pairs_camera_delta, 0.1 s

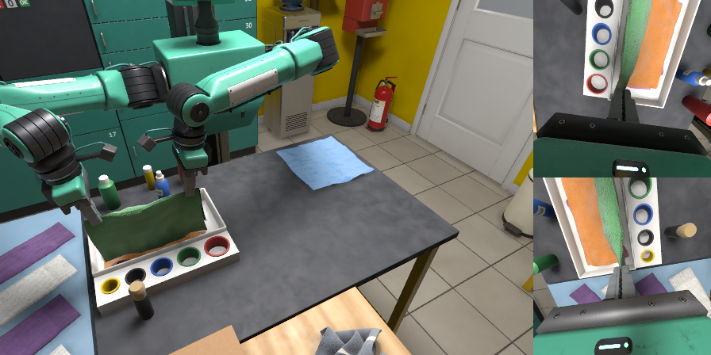R -359 84 685, 12 74 66, 45 55 -70, 2. L -179 28 758, -13 82 55, -45 -55 71, 2. Base. Camera 667, 1 -79 -61

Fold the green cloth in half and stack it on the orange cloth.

R: position x=+0 y=+0 z=+0 grip=-2 | L: position x=+1 y=-1 z=+1 grip=-2 | base forward=+0 left=+0 turn_left=+0.0
